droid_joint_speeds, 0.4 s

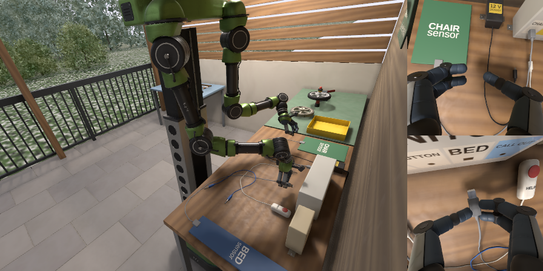R joints -33 5 83 23 -64 117, 469 38 850, 15 -15 -98, -8 -99 14, 9, tips 0 -12 126, 12 14 130, -12 14 131. L joints 57 -9 103 51 -110 30, 390 418 926, 59 -1 -81, -2 -100 0, 26, tips 0 22 129, 12 -21 131, -12 -21 130. Torso joints 754. Base. Camera 634 -726 1574, -57 65 -50, 78 61 -9

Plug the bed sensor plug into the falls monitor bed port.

[0.03, 0.05, -0.07, 0.02, 0.01, -0.04, 1.00, 0.000, 0.000, 0.000, 0.000, 0.000, 0.000, 0.000, 0.000, 0.000, 0.00, 0.00, 0.00, 0.00, 0.00, 0.00, 0.79, 0.000, 0.000, 0.000, 0.000, 0.000, 0.000, 0.000, 0.000, 0.000, 0.000, 0.000, 0.000, 0.000]
